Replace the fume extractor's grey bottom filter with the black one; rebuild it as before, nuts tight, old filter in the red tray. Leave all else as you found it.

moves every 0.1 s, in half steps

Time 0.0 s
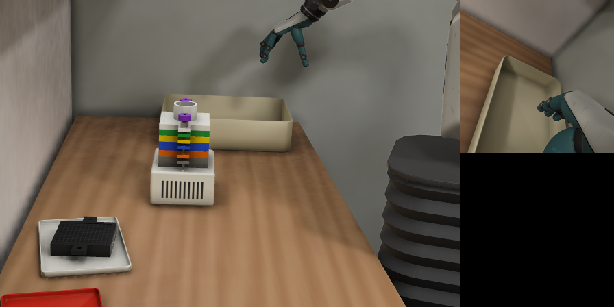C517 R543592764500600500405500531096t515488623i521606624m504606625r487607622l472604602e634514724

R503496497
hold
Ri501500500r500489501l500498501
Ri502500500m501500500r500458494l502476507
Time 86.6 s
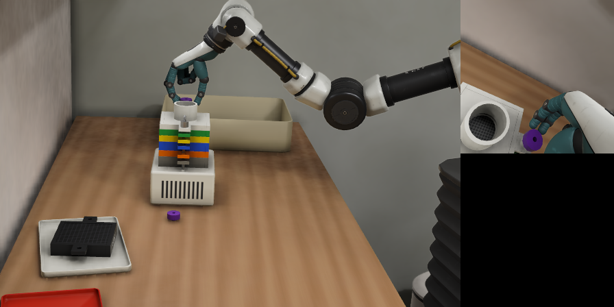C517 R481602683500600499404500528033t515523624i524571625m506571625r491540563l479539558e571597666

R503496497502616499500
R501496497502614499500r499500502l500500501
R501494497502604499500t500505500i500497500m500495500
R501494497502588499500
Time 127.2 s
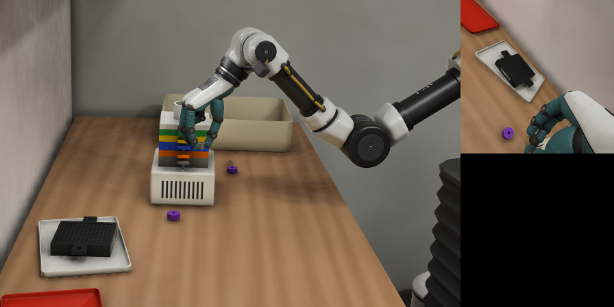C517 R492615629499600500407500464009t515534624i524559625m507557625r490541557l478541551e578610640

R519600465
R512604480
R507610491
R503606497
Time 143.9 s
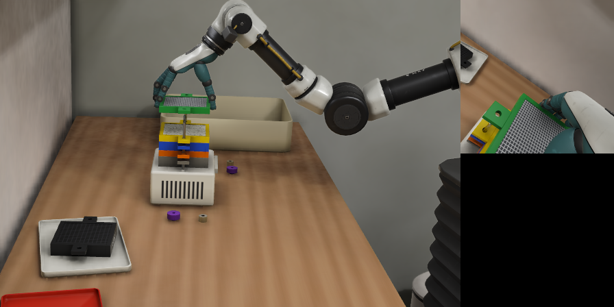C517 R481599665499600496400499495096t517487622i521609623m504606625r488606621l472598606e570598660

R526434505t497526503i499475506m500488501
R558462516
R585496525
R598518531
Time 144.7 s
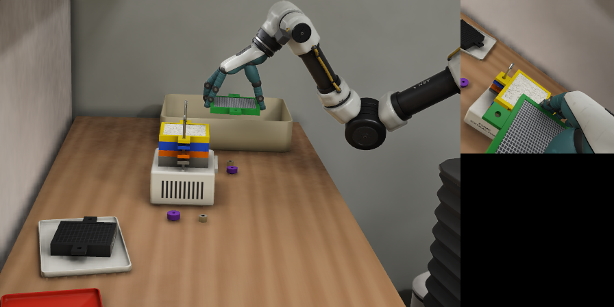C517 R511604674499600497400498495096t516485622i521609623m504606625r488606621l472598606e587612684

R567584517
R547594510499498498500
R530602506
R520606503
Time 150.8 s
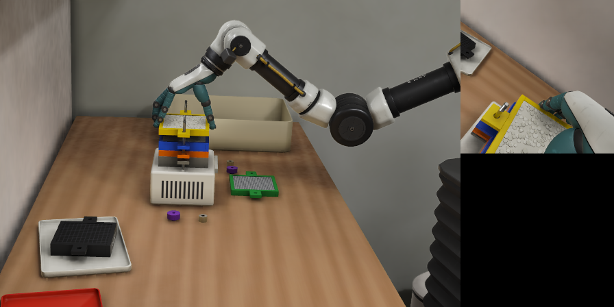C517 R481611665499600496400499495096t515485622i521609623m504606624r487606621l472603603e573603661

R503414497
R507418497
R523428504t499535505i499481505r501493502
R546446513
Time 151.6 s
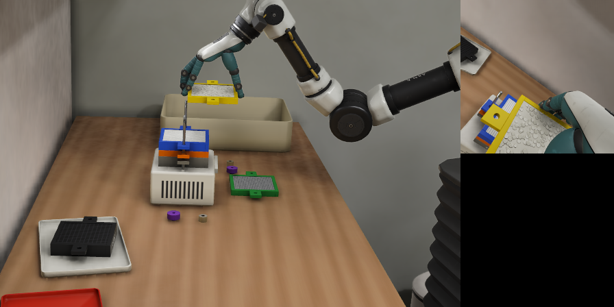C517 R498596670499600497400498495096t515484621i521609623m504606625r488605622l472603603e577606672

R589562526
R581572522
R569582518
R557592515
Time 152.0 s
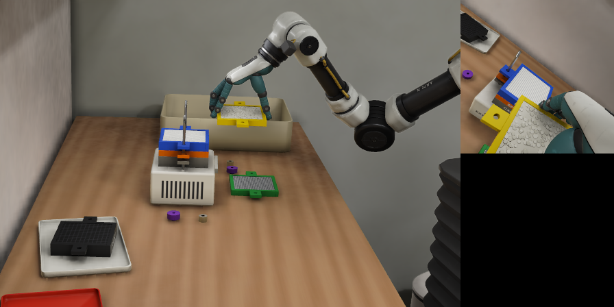C517 R514610675499600497400499495096t514484621i521609623m504606625r488606621l472603603e597616693

R540600510
R530604506
R523606504
R519602504
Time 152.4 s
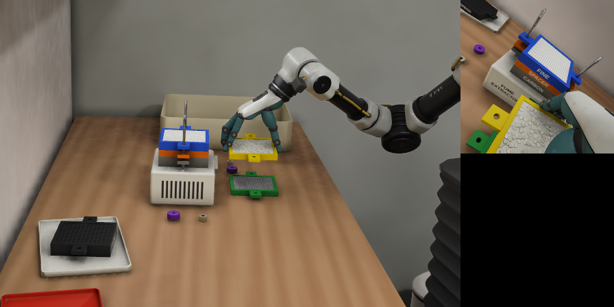C517 R521631677499600496400499495096t514484621i521609623m504606625r488606621l472603603e613620702

R513590501
R506568500t501534505i499482504r500494502
R502546499
R502530499
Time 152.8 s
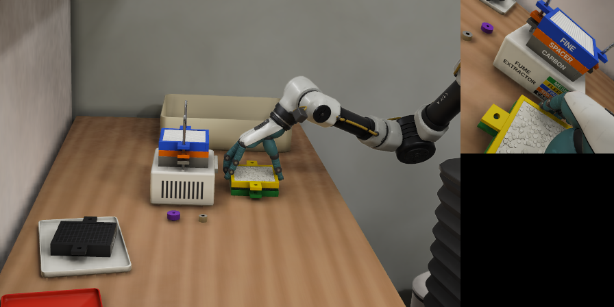C517 R522646678499600496400499495096t514484621i521609623m504606625r488606622l472603603e620625700

R502514499
hold
Rr501496501
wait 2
Rt499527505i500487504m500495500
R502500499t500510503i500495502m500498500r500499500
Rt500499500i500501500m500501500r500501500l500501500
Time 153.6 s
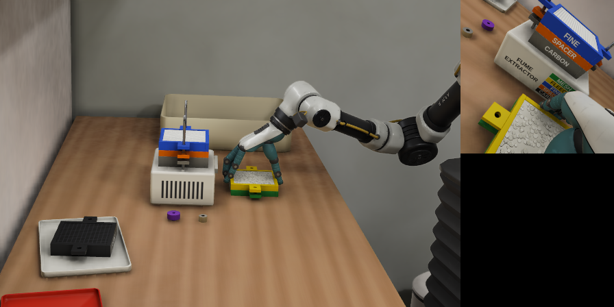C517 R522648678499600496400498495096t515484621i521610622m504606624r488606622l472603603e621626699

R501496497t500497499i500503498m500503499r500503498l500502499
R503474497t500497499i500506497m500505498r500505497l500504497
R501448497t500498498r500505497
R494420496t500492495i500509493m500511493r500509494l500508494
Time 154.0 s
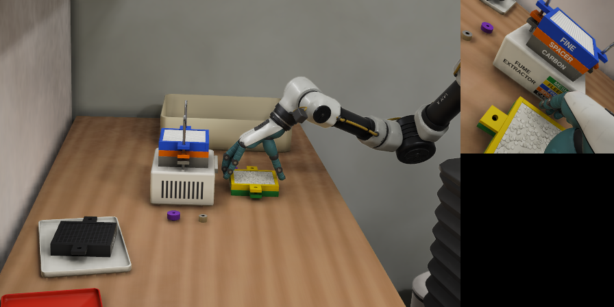C517 R522646678499600496400499495096t515480620i521611622m504610623r487609620l473604602e620624701

R487400494t498494495i500507495m500508495r500508495l500508494
R482390492t497497497
R477386490t501500499i500501499
R467388487t502501500
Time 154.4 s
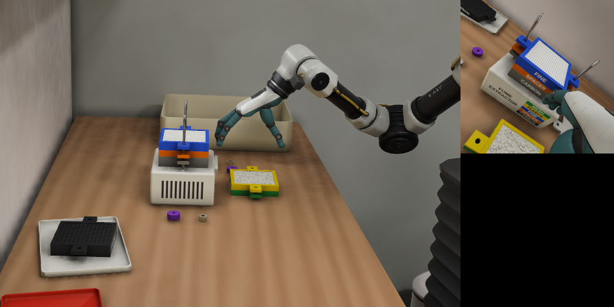C517 R518624677499600496400499495096t513474616i521619617m504619618r487618614l474609599e608619700

R455392483t502501500r500501500
R443398479l499504497
R431410475
R416436472
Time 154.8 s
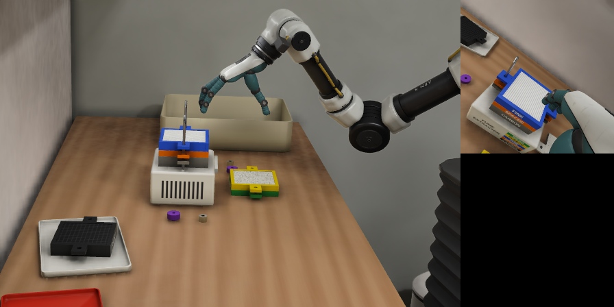C517 R507605673500600496400499495096t515476616i521618617m504619618r487619614l473610598e587613683

R406468467l499504497
R405510466l499504497
R409538469l499504497
R427548477
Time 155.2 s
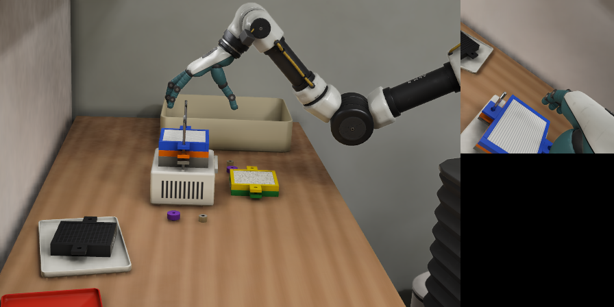C517 R488604667500600496400500494096t515476616i521618617m504619618r487619614l472614595e575604665

R447540484
R473524491
R492510497
hold
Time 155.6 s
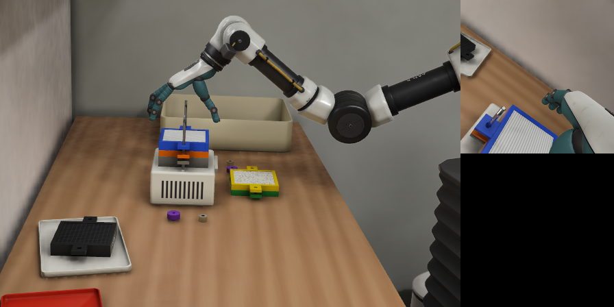C517 R481610665500600496400500495096t515476616i521618617m504619618r487619614l472615594e573603661

hold
R502512499
R503528497
R503538497
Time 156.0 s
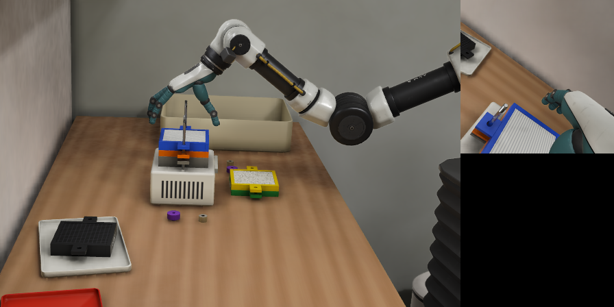C517 R481613665499600496400499495096t515476616i521618617m504619618r487619614l472615594e574604661

R503536497501502502500
R504532499
R504528499
R504516499
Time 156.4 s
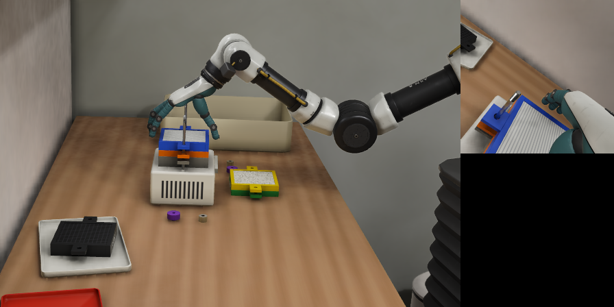C517 R481620665499600497400499496096t515476616i521618617m504619618r487619614l472615594e576608662

hold
hold
Rt500502502i500493504m500494504r500493504l500494504
Rt500511507i500487507m500488507r500487507l500489508
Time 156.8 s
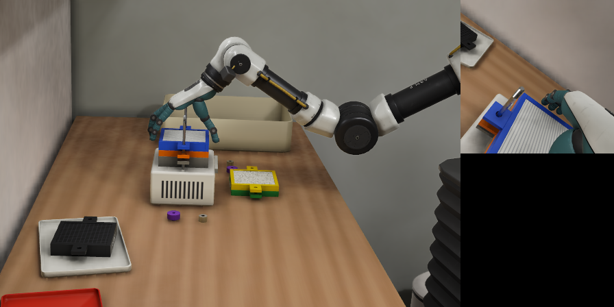C517 R481621665499600497400499496096t515476616i521617618m504618619r487618615l472614595e577609662

Ri500487507m500488507r500488506l500489508
Rt500510505i500489505m500488504r500489504l500491506
Rt500511503i500498500m500500499r500497501l500497502
Rt501525506i500492502m500499499r500497501
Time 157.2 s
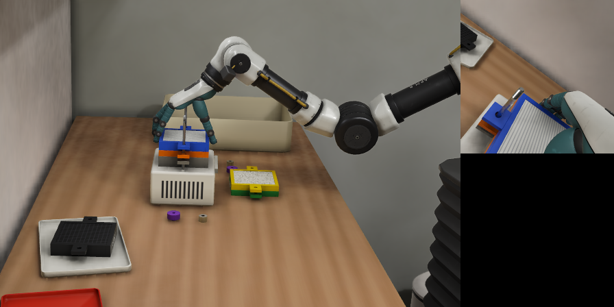C517 R481621665499600497400499496096t515483621i521609622m504607624r487606621l472602603e577609662

Rt501539506i499485503m500495500
Rt501540505i499481505m500490501r500493502
R502492499i499480504r500495501
R500474500t501537504i499480505m500489501
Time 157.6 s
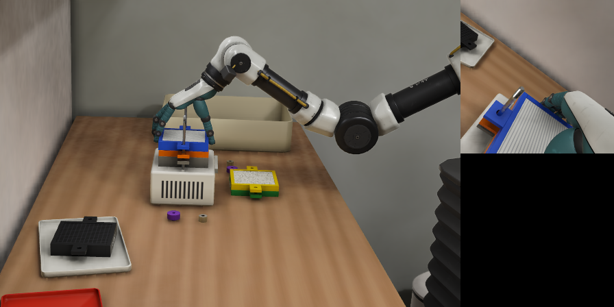C517 R481621665499600497400499495096t515486622i521609622m504608624r487608621l472603603e577609662

R500452500
R501428497
R501416497
R501412497
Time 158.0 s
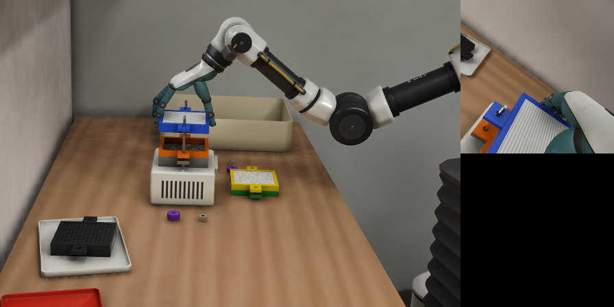C517 R481608665499600497400499495096t515486622i521609622m504608624r487608620l472603603e573603661

R501412497
R506414500
R516420502
R548446514
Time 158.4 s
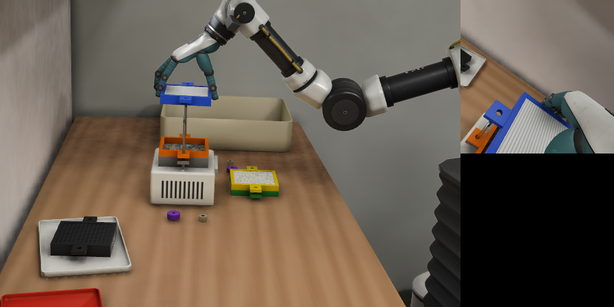C517 R483594665499600497400498496096t516486622i520610622m503608623r487608620l472603603e569595660

R580478523500500500500t500536504i500479505m501489502
R597514529
R597534529
R590556528t499535504
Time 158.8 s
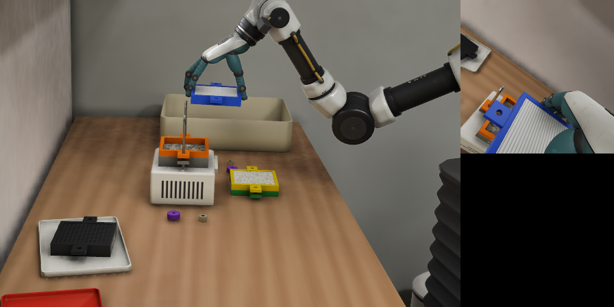C517 R500597671498600497400498496096t516486622i521609622m504608624r487608620l472603603e577606672

R580572525
R572582521
R567586519499498498500
R560592516
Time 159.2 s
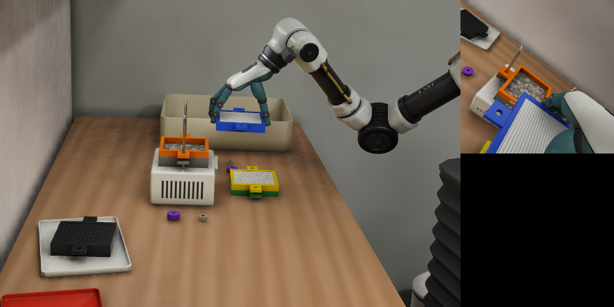C517 R513612675499600497400498495096t515486622i521609622m504608624r487608620l472603603e596616691

R550596513
R540600508
R530598506t498534504m500488501r501494502
R519586504
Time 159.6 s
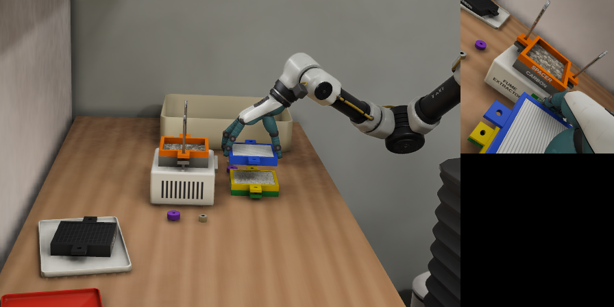C517 R521634678499600496400499495096t515486622i521609622m504608624r488608621l472603603e614620703

R509568501
R504546499
R501530497
R502514499
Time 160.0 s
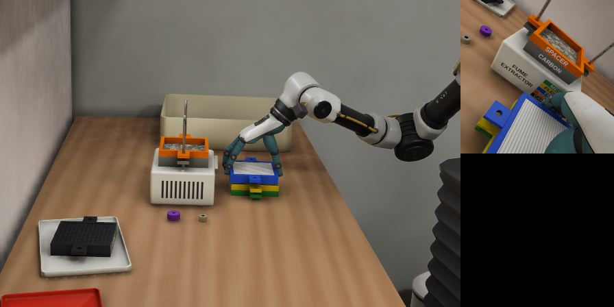C517 R522643678499600496400499495096t515486622i521609622m504608624r488608621l472603603e619624701

hold
hold
Rt499533505m501488502r500493502
R501498497
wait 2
Rt500517504i500491503m500495501r500497501
R501496497t500501500i500501500m500501500r500501500
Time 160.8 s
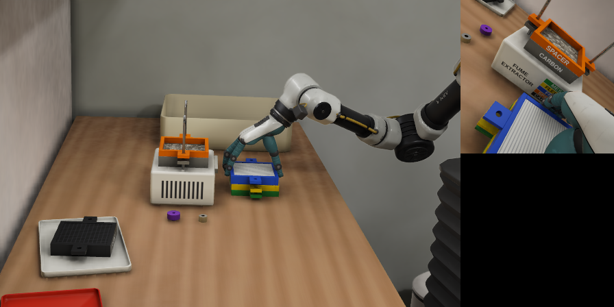C517 R522644678499600497400499495096t514484622i521609622m504607624r487607621l472603603e619624701

Rt500498500i500502499m500502499r500502499l500502498
R502492499t500496498i500504497m500504497r500504498l500504497
R501474497t500493496i500511492m500511492r500509494l500509494
R499450498t500497498i500504497m500504497r500503499l500504498
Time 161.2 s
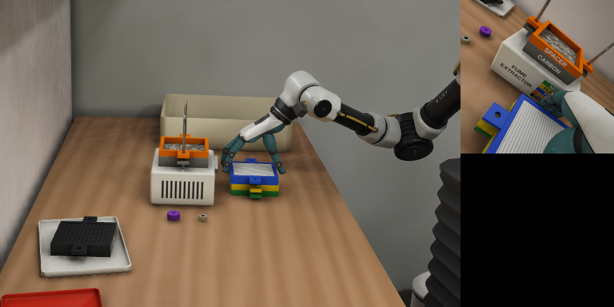C517 R522641678499600497400499495096t514478619i521617617m504615619r487614617l472610599e619623701

R492426495t500494496i500508494m500508495r500507495l500508494
R485410493t499496497i500501500m500502500
R474400488t499498497i500500501
R465396486t501500499i500498502r500502499
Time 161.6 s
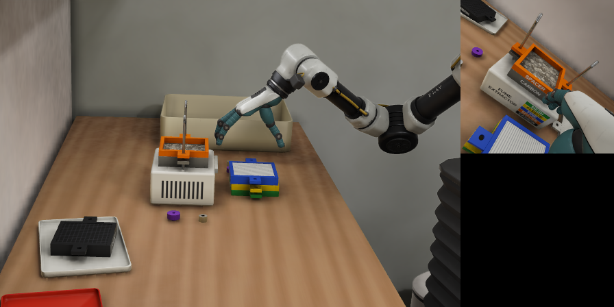C517 R518624677499600496400499495096t514475616i521619617m504618618r487619614l472614595e610619701

R457398482
R452402480
R445406480
R436414478
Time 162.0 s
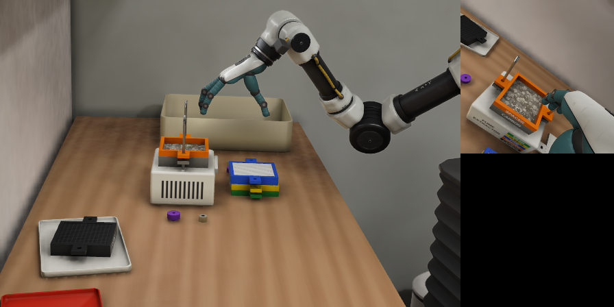C517 R507605673499600496400499495096t515475616i521618617m504618618r487619614l472615595e590615685

R423444472
R411480468
R409518469
R415542473
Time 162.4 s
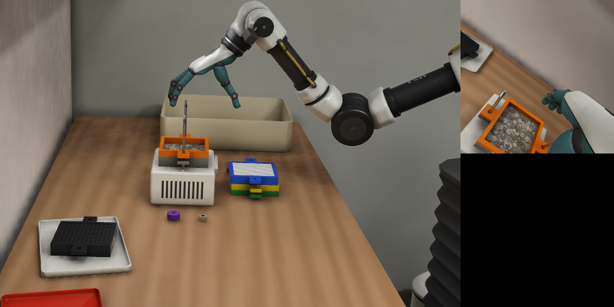C517 R490603667500600496400500494096t515475616i521618617m504618618r487619614l472615595e576605668

R434546478
R451538484
R475520490501500504500
R492508497
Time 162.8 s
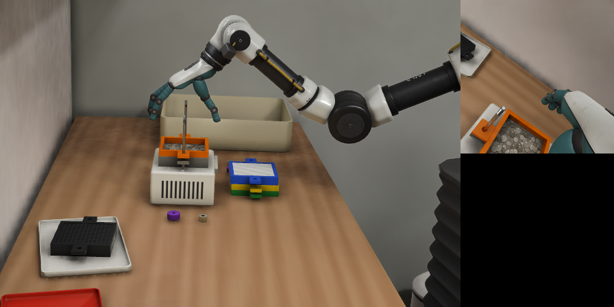C517 R481610665499600497400499494096t515475616i521618617m504618618r487619614l472615595e573602661

hold
hold
R504520499
R504542499
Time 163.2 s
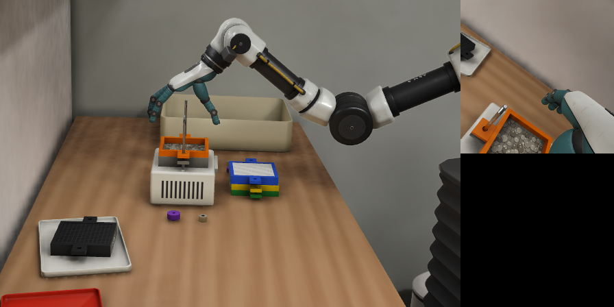C517 R481611665499600497400499494096t515475616i521618617m504618618r487619614l472615595e573603661

R505558496500502500500
R503556497
R503550497
R504540499
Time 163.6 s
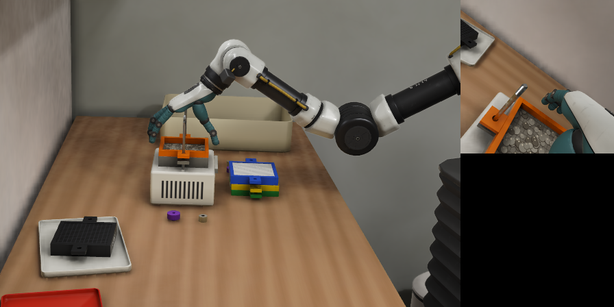C517 R481624665499600497400499495096t515475616i521618617m504618618r487619614l472615595e577609662

R504522499
hold
hold
Rt500502502i500494504m500494504r500494504l500494504
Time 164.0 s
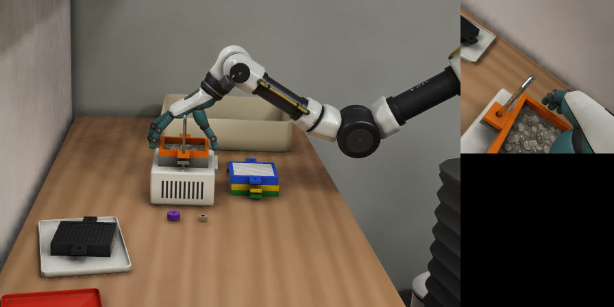C517 R481626665499600497400499495096t515475616i521618617m504618619r487619614l472615595e578611662

Rt500512507i500488507m500487507r500488507l500489508
Ri500487507m500487506r500488507l500489508
Rt500510505i500487505m500487503r500488504l500493504
Rt500502500i500499500m500501500r500495501l500497502
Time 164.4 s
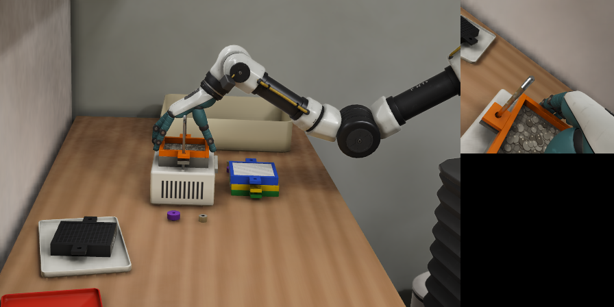C517 R481626665499600497400499495096t515481620i521608623m504605625r487605621l472601604e578611662

Rt500517505i500494502m500499500r500497500l500499500
Rt501530507i499490503m500497501r500497501l500501500
Rt501538506i499482505m500491501r500494502
R504492499t500536505m500490501
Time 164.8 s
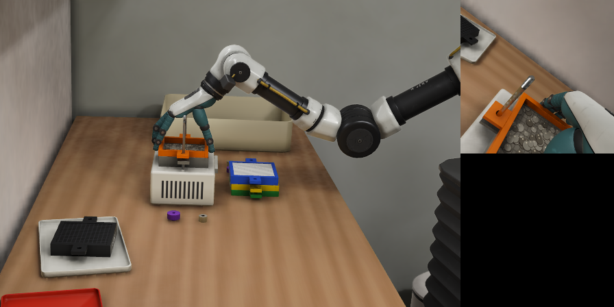C517 R481626665499600497400499495096t515485622i521609622m504607625r487607621l472602604e578611662

R502474499t500534505i499480505
R501452497
R501428497r501493502
R503418497t499535505i500481505
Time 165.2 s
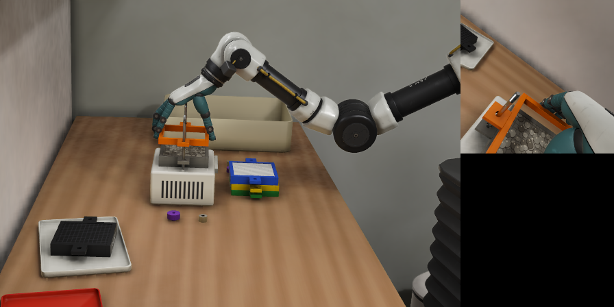C517 R481617665499600497400499495096t515485622i521609623m504607625r487607621l472602604e576608662

R502412499
R502414499
R502414499
R506418500
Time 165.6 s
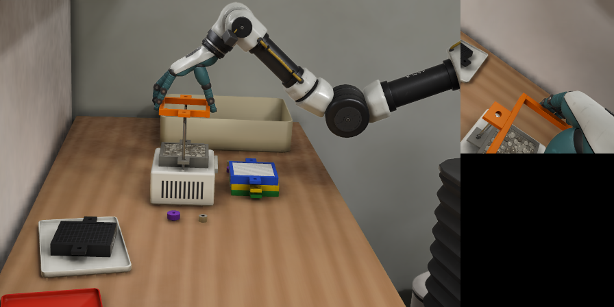C517 R481600665499600497400499495096t515485622i521609623m504607625r487607621l472602604e571599660

R524428506
R547448512
R575480523
R594510528
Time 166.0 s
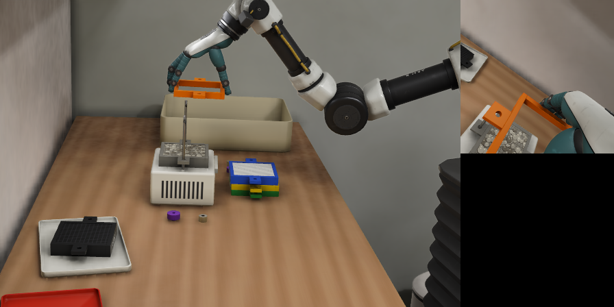C517 R491593668498600497400498495096t515485622i521609623m504607625r487607621l472602604e571598664

R599540530499500498500t499534505
R592556529
R582576524
R571586518
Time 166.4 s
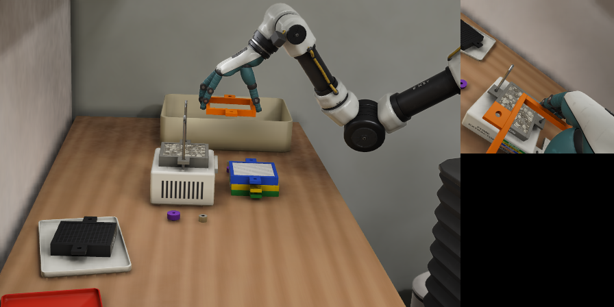C517 R508605674499600497400498496096t515485622i521609623m504607625r487607621l472602604e586613682

R563594514
R559596514
R553600516
R546598513
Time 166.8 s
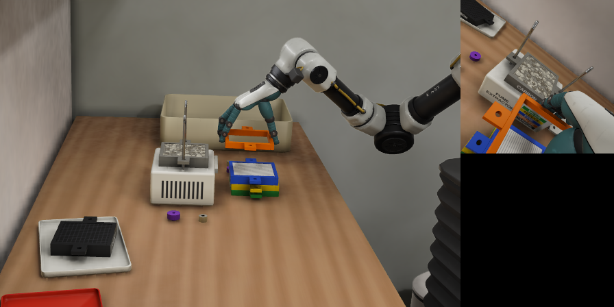C517 R519625677499600497400499495096t515485622i521609623m504607625r487607621l472602604e607619699

R531584508
R516568502t499533505i499480505
R506548498
R501532497
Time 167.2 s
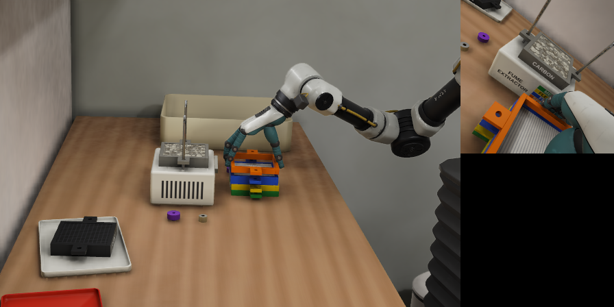C517 R522639677499600496400499495096t515485622i521609623m504607625r487607621l472602604e617622703

R501514497500498500500
R502502499
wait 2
Rt499516504i500490503m500495501r500497501
R502496499t500501500i500499500m500499500r500500501
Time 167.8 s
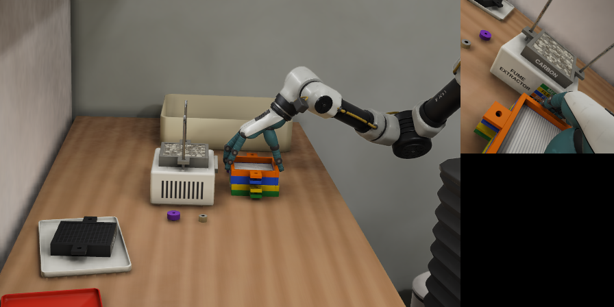C517 R522640677499600496400499495096t515485622i521609623m504607625r487607621l472602604e618622702

Rt500498499i500502499m500502499r500502499l500502498
R501492497t500495497i500504497m500504497r500504498l500504497
R499472498t500492495i500510493m500509494r500511493l500510493
R496446495t500496498i500502499m500503499r500504498l500504498
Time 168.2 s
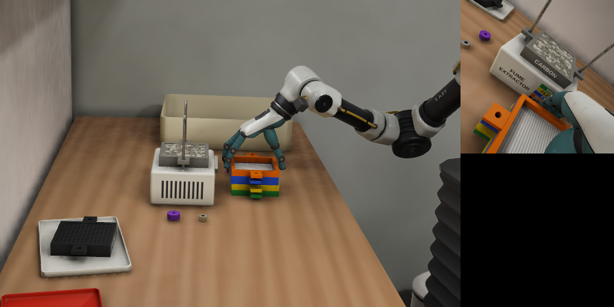C517 R522638678499600496400499495096t515479619i521613620m504611622r487612619l472606600e618622703

R482420492t500496497i500505497m500507496r500507495l500508494
R467404487i500501499l500506496
R455394483
R448392481
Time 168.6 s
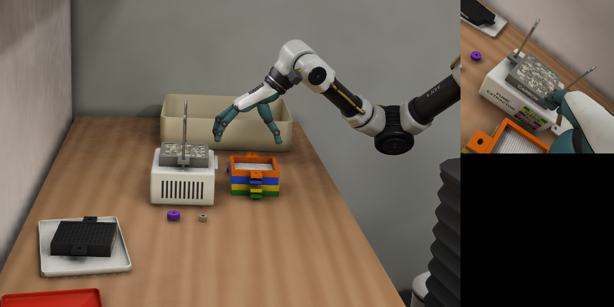C517 R516621676499600496400499495096t515476616i521618617m504618618r487618614l472614595e604619697

R445392480l500501499
R440396478
R426422475
R411454470
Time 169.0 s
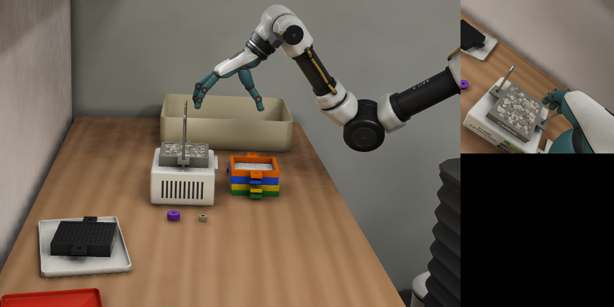C517 R503603672500600496400499494096t515475616i521618617m504618618r487619614l472615594e583611678

R404500466
R406534467
R424548474
R443542481
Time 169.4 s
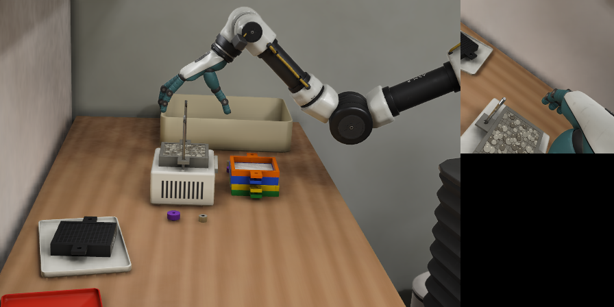C517 R485606666500600496400500494096t515475616i521618617m504618618r487619614l472615594e574603663

R470526490
R490510497
hold
hold
